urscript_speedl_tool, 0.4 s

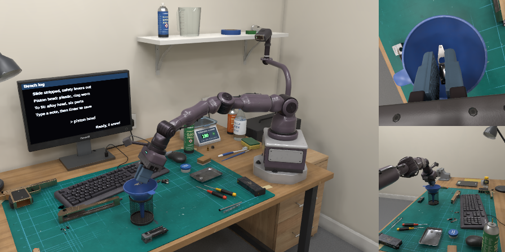R -157 537 1013, -46 86 -22, -43 0 90, 11. Camera 700, 0 33 94, 100 0 0

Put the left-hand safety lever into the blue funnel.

speedl(in_tool([-0.039, 0.000, 0.085, 0.14, 0.00, -0.24]), a=5)
rq_move(255)
